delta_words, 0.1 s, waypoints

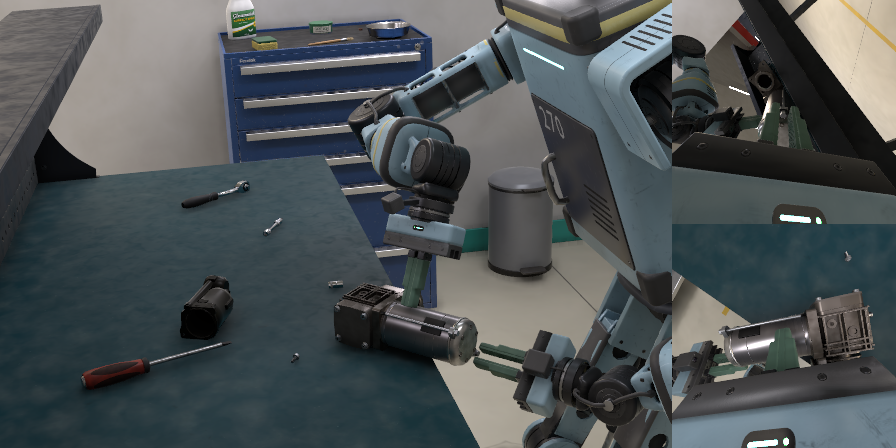R 80 612 1331, -26 90 -35, -82 -2 57, 0. L 188 697 1297, -81 -2 59, -46 65 -61, 14. Base. Camera 697, -2 34 94, 100 5 0

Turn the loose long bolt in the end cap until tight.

R down 10 tipaway 1 L left 1 up 1 tipaway 23 tipright 17 B500500500
